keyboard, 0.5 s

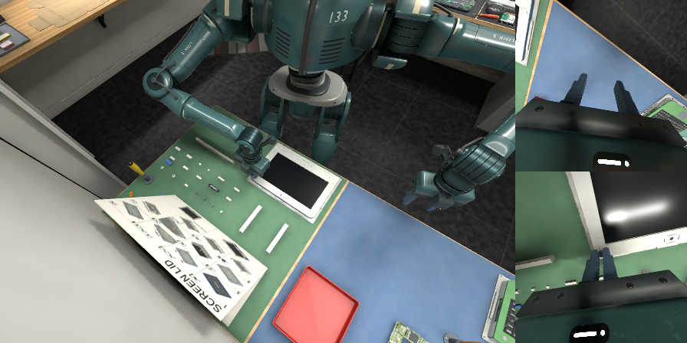R -47 766 401, 0 100 0, 80 0 -60, 8. L 411 630 231, 0 100 0, 96 0 -29, 50. Base. Camera 802, -4 88 47, 100 4 0

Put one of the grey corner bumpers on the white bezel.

R> f7 x8
